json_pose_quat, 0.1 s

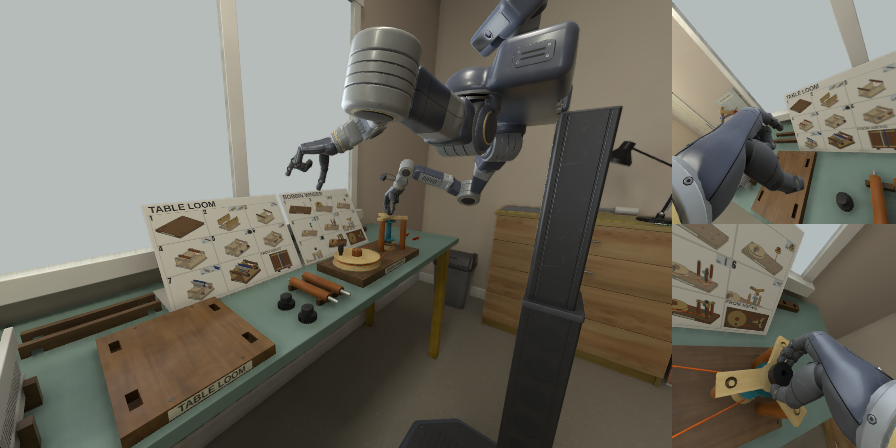R 536 -295 236, 0 1 -100, 83 -56 -1, 32, tips 15 22 124, 24 69 125, 6 69 125, -10 43 56, -22 42 51. L 461 339 412, 39 13 -91, -76 -51 -40, 57, tips 15 2 124, 15 -96 125, 6 -44 74, -10 -40 66, -22 -39 60. Base. Camera -90 812 438, 65 -73 -21, -74 -67 0
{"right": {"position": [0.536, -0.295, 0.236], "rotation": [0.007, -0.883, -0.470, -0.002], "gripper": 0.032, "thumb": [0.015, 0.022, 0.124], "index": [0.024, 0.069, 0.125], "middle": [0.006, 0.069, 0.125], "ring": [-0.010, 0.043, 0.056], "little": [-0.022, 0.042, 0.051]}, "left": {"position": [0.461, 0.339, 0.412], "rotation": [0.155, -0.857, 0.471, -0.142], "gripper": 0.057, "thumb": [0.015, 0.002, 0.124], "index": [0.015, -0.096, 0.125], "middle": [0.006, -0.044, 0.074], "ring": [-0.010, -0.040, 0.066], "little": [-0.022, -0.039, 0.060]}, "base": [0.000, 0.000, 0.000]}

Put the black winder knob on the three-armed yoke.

{"right": {"position": [0.536, -0.294, 0.233], "rotation": [0.002, -0.969, -0.247, -0.002], "gripper": 0.017, "thumb": [0.018, 0.040, 0.120], "index": [0.023, 0.062, 0.123], "middle": [0.006, 0.062, 0.123], "ring": [-0.010, 0.042, 0.057], "little": [-0.021, 0.042, 0.051]}, "left": {"position": [0.462, 0.340, 0.412], "thumb": [0.015, 0.002, 0.125]}}
